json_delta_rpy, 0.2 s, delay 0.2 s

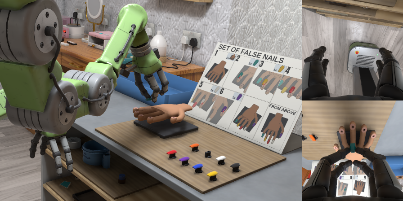R 627 74 894, 42 -1 -91, 0 100 -1, 11, tips 18 -12 147, 18 14 147, -18 8 145, -18 -8 145. L 340 207 683, -1 0 -100, 11 -99 0, 126, tips 18 74 147, 18 -74 147, -18 -74 147, -18 74 147. Base. Camera -178 -838 1246, 63 72 -29, 77 -64 7

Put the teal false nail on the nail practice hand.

{"right": {"position": {"x": -2.7, "y": 17.9, "z": -1.8}, "rotation": {"roll": 0.2, "pitch": -0.2, "yaw": -0.2}, "grip": 0.00}}
